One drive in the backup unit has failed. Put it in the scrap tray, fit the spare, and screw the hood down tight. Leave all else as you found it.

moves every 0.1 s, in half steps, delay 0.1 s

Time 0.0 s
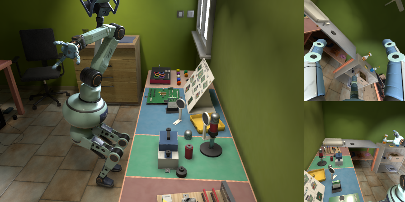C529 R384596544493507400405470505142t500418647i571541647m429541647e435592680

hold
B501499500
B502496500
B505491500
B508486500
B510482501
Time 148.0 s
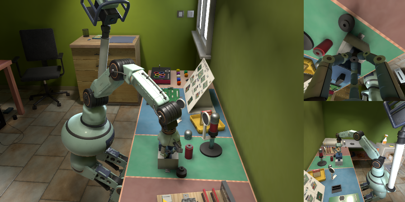C529 R518681456502597523400500507017t500484646i513509645m484509647e466600510

Rt500508496i491496496m513493493
R497496500t500503499i497499499m505497498
R496498502501498498500t500499500i501500500m499500500
R497494500501486496500t500497500i503502500m497502500
R497492500501468493500t500496499i504503500m496503499
R500490500499436486500t500494500i507504501m495504500
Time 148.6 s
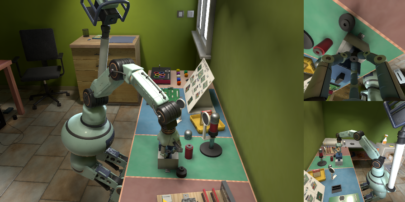C529 R518680456502597524400502502022t500481647i515509645m482509647e466600510

R500492500498408477500t500494500i505502501
R500494500498394475500m498501500
R498498499499392473500t500499500i502500501
R500500500499390473500
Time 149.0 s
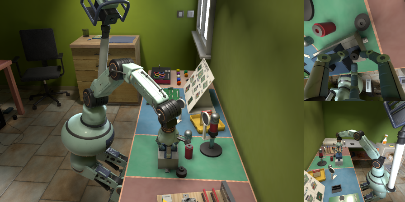C529 R518679456502597524418515445034t500474646i520512646m478513647e466600510

R500500500498390475500
R500500500498390475500
R500500500499392473500
R500500500499390473500
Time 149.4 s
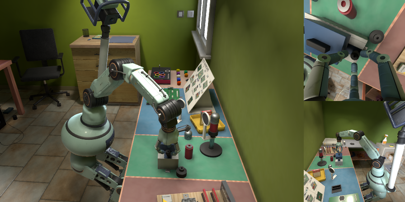C529 R518678456501597524488524404035t500475646i522512646m478513647e466600510

R500500500498392475500
R500500500499390473500
R500500500499392473500
R501500498497392472500
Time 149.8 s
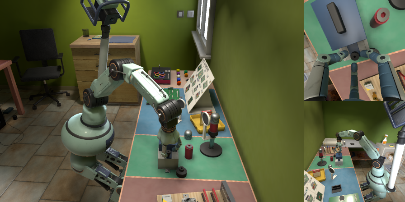C529 R518678457501597524566517427035t500475646i522512646m478513647e466600510

R500500500497390472500
R500500500498390475500
R500500500498390475500
R500500500498392475500
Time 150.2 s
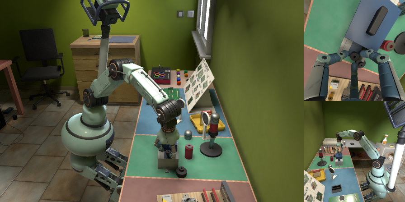C529 R518678456502597524600499499035t500475646i522512646m478513647e466600510

R500500500499392473500
R500500500497390472500
R500502500497392472500
R500502500498390475500
